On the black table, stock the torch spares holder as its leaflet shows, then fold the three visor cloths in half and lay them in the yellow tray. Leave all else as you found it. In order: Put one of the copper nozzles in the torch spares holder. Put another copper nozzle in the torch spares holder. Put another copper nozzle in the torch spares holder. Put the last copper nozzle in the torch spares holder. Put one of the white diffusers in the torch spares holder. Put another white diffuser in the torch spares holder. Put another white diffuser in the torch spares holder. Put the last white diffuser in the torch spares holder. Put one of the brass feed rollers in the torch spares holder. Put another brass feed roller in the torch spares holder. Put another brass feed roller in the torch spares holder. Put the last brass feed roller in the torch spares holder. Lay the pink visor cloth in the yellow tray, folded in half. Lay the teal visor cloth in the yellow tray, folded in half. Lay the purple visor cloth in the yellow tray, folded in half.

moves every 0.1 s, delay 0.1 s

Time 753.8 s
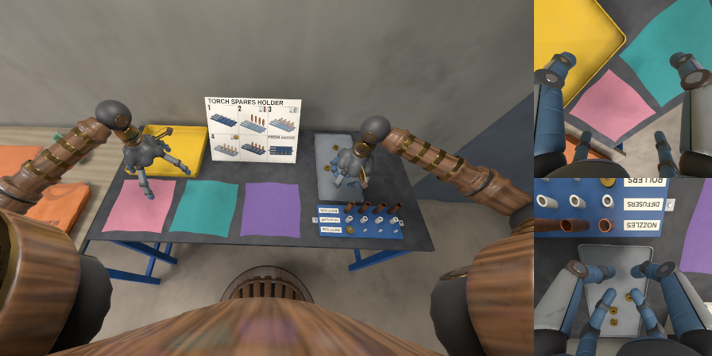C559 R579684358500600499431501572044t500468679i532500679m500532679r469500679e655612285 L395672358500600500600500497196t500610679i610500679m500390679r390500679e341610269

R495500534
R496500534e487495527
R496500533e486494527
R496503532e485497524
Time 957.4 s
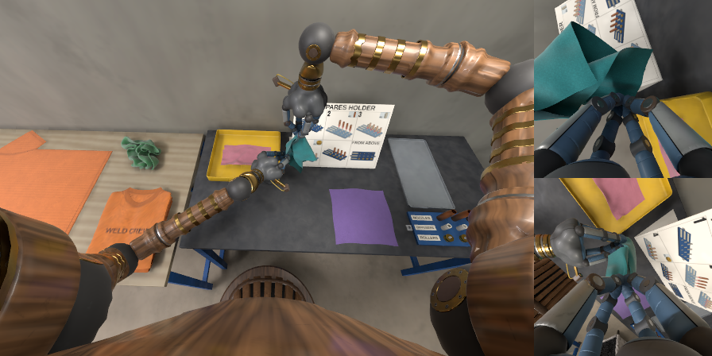C559 R529635376500600500598500519000t500491679i509501680m496510681r488499679e624565335 L517678381559537571532571437000t500510680i512503682m500490684r490498684e387659275

R497500499500484500500e495498503 L482491501495511505500t500468477e476474526
R495499499500484500500 L482490501496511505500e460446545
R495498498500484500500 L482489499496511505500e454429557
R495498499500484500500 L479489501495512506500e458425554
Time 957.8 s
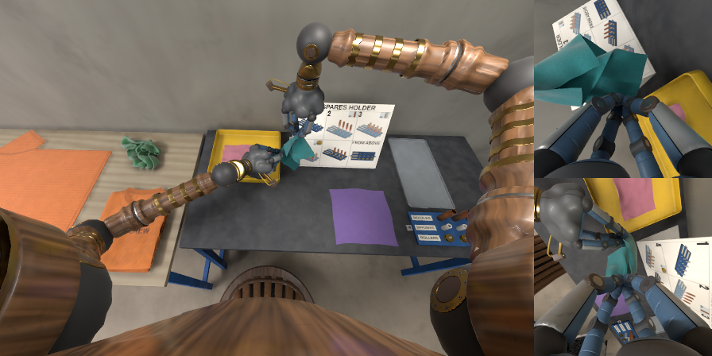C559 R527635376500600500592500539000t500491679i509501680m496510681r488500679e623564335 L511675381565545562519569430000t500510680i512503682m501490684r490498684e376648284

R494499499500484500500 L477490502494512506500e468433541
R493498499500484500500 L479490501495511506500e476439532
R493498498500484500500 L480490500495510506500e481439530
R493498499500484500500 L480490501495510505500e484434530
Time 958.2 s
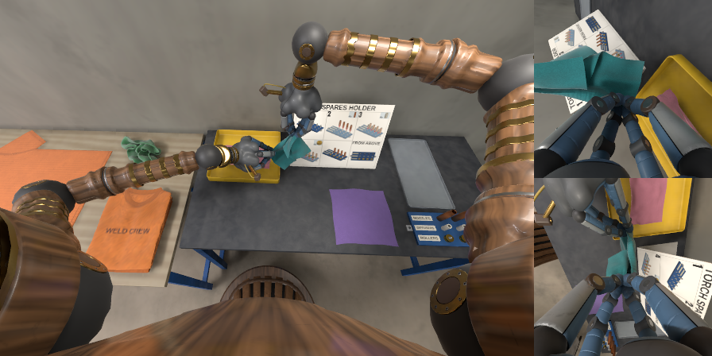C559 R524635376500600500580500561000t500491679i509501680m497510681r488500679e622564336 L502671381569555547501564423000t500510680i512503682m501490684r490498684e362621300

R493499499501484500500 L480490501495511505500e489429531
R493500500501484500500 L480491501495511505500e495426531
R493501500500485500500 L482491501495510505500e502427530
R494501499500486500500 L484492501496509505500e506433526
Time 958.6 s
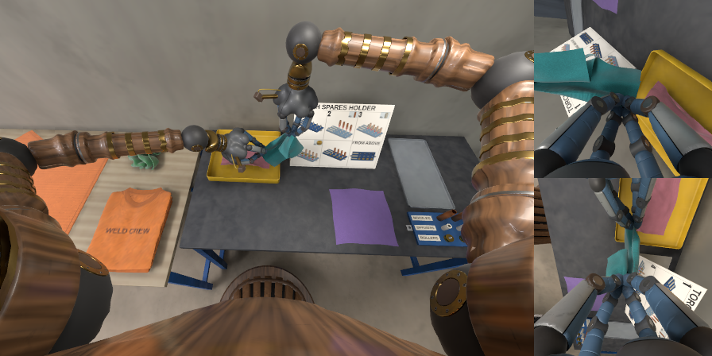C559 R521635376500600500562500578000t500491679i509501680m497510681r488500679e619564338 L493667381571563532485558420000t500509680i511502682m501490684r491497684e356593311

R495501499500487500500 L485493501496508505500e507452518
R495502499500487500500 L486494501496508505500e504473509
R494503499501486500500 L486493500497508506500
R493504500501484500500 L486492500498507508500
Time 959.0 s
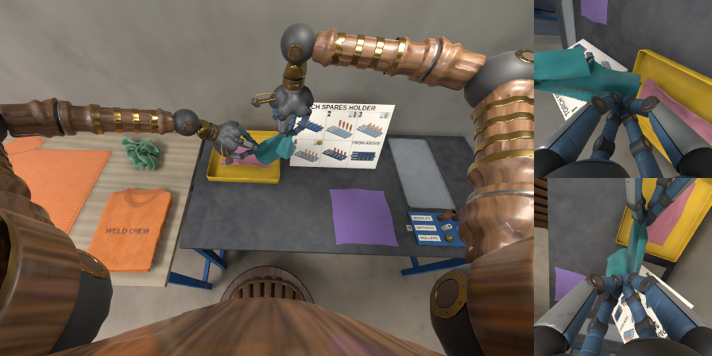C559 R518636377500600500543500590000t500491679i509501680m497510681r489500679e615564340 L485664381568571519469551420000t500509680i511502682m501489684r491497684e357570317

R493504501501484500500 L485492500499505510500
R493505502502484500500 L486493500499504511500
R492505503502484500500 L485492502500503511500e508476508
R491505504502484499500 L485492504501503511500e510474509
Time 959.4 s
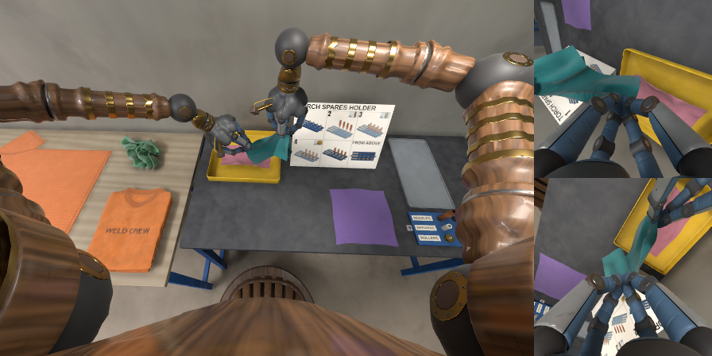C559 R514638378499600502519498598000t500491679i509500680m499510681r490500678e613566341 L478661382558580514457545422000t500509680i511502682m501489684r490497684e359560319

R491507506503484499500r538500469 L484492506502503511500e510475508
R489506507504484499500 L483493507502503511500e510477507
R488505507504485499500r536500470 L483492506501503511500e511478507
R488504508503485499500 L483491506502503511500e512477507
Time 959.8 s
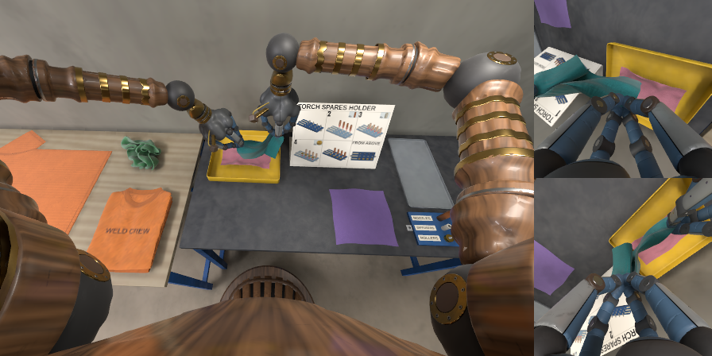C559 R509641381500600506497494600000t500491679i509500680m499510682r491500677e609567343 L470659385546588514448540424000t500509680i511502682m501489684r490497684e361551321

R488505508503484499500 L483491507502502511500
R488506507504484499500 L483492507502502511500
R488506508504484498500e485499506 L484492507502502511500
R488506509504484498500e484497506 L486492507502502511500
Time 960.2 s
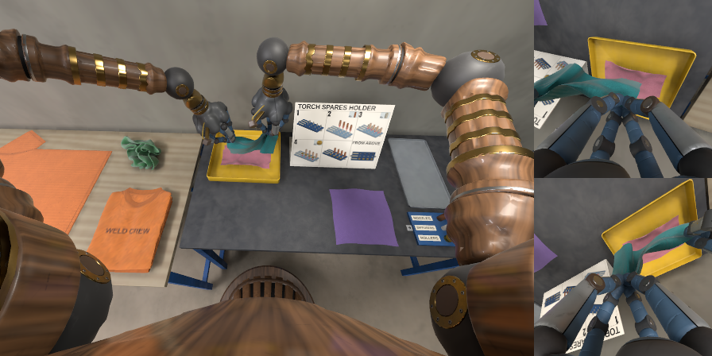C559 R504644385500599510473490596000t500491679i509500680m499510682r491500677e603567345 L462656388532593515439532428000t500509680i511502682m501489684r490497684e365541322

R490506509503484498500 L487492507502502512500
R491506508503484498500 L488492507502502512500e511493508
R492506506503484498500 L491491505501502511500e509500508
R492506505503485498500 L491492504501502511500e511498509
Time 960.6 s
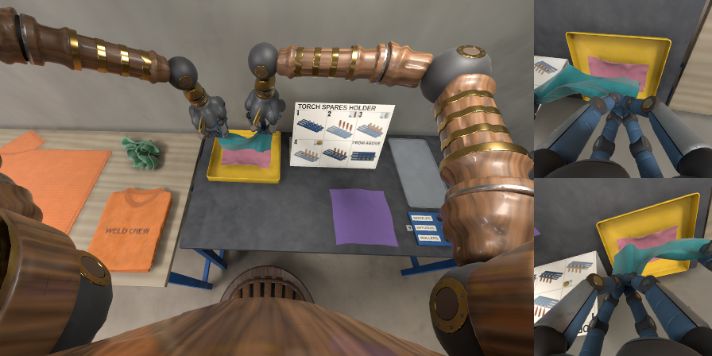C559 R499647390501599514450488586000t500491679i509500680m499510682r491500677e597566347 L455653392517597516432524430000t500509680i511502682m501489684r491497684e370534324

R493506505502486498500 L493493503501502511500e513497510
R496505504501488499500 L496493503501501509500e511501509
R498503502501491499500 L498494502501501507500e507505507
R499501501501494499500 L499496500500501505500e504506506
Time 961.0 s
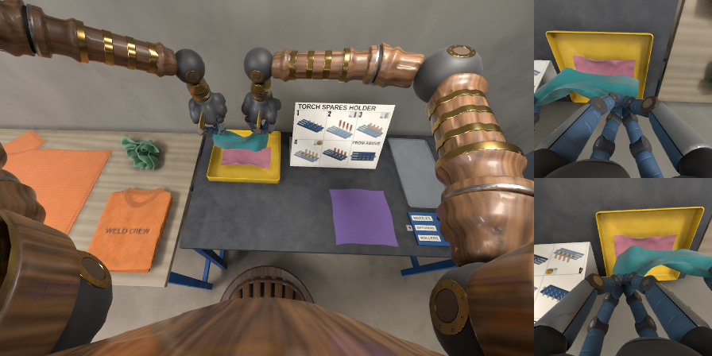C559 R496649392501599517434488574000t500491679i509500680m499510682r491500677e594567348 L452650393504598517428515432000t500509680i511502682m501489684r491497683e374532327

R500500499501497500500 L500498499500500502500
hold
hold
hold
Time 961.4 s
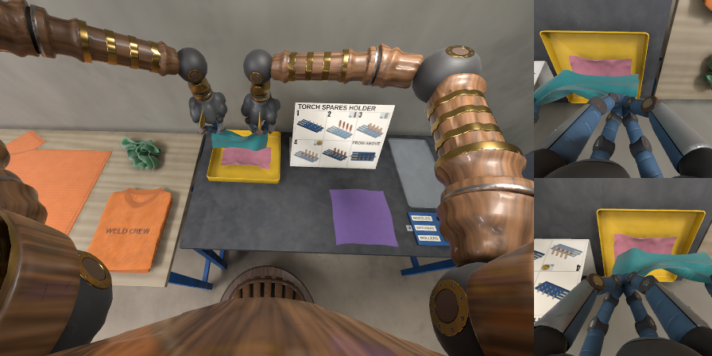C559 R495650392500598517431488571000t500491679i509500680m499510682r491500677e594567348 L451650394501599517428513432000t500509680i511502682m501489684r491497683e374533328

hold
R501499499
L502499498
L503499498
